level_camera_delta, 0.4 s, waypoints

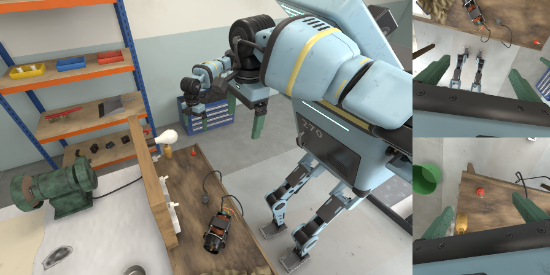R -72 618 798, 5 99 -14, 79 -12 -60, 110. L 88 322 432, 0 100 0, -41 0 91, 110. Camera 780, -2 66 75, 100 3 0

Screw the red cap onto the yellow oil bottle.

R485567471515556500500 L500500500
